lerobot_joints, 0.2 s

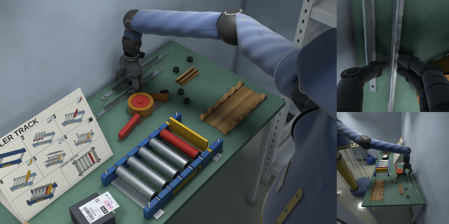R joints 53 61 -64 50 -66 -10 -79, 747 -860 35, 10 -6 -99, -87 48 -12, 19, tips 0 -21 176, 15 20 178, -15 20 178. Torso joints 888. Base. Camera 281 603 1460, 14 -68 -72, -98 -20 1
{"j1.pos": 52.6, "j2.pos": 61.3, "j3.pos": -63.7, "j4.pos": 49.6, "j5.pos": -66.3, "j6.pos": -9.8, "j7.pos": -79.2, "grip.pos": 12, "thumb_x.pos": 0.0, "thumb_y.pos": -21.4, "thumb_z.pos": 176.5, "index_x.pos": 15.2, "index_y.pos": 19.7, "index_z.pos": 178.2, "middle_x.pos": -15.2, "middle_y.pos": 19.8, "middle_z.pos": 178.0, "t1.pos": 887.7, "forward.pos": 0.0, "left.pos": 0.0, "turn_left.pos": 0.0}

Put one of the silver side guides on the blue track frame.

{"j1.pos": 52.6, "j2.pos": 61.2, "j3.pos": -63.7, "j4.pos": 49.5, "j5.pos": -66.3, "j6.pos": -9.8, "j7.pos": -79.2, "grip.pos": 7, "thumb_x.pos": 0.0, "thumb_y.pos": -16.9, "thumb_z.pos": 176.5, "index_x.pos": 15.2, "index_y.pos": 15.2, "index_z.pos": 178.2, "middle_x.pos": -15.2, "middle_y.pos": 15.3, "middle_z.pos": 178.0, "t1.pos": 887.7, "forward.pos": 0.0, "left.pos": 0.1, "turn_left.pos": 0.0}
